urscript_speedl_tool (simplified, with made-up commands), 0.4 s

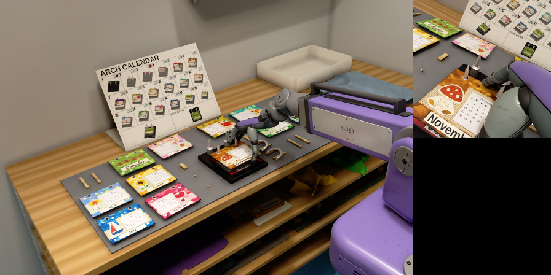R 61 726 1132, -30 93 -22, -68 -4 73, 93, tips 17 -12 121, 21 100 120, 4 108 121, -13 106 118, -28 98 100. Base. Camera 785, -3 51 86, 100 6 0

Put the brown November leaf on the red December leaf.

speedl(in_tool([-0.012, -0.002, 0.028, 0.00, 0.00, 0.00]), a=5)
rq_move(0)
set_thumb([0.004, -0.009, 0.000])
set_index([0.000, 0.000, 0.000])
set_middle([-0.001, 0.006, -0.001])
set_ring([-0.001, 0.011, -0.003])
set_little([0.000, 0.000, 0.000])
set_base([0.000, 0.000, 0.000])
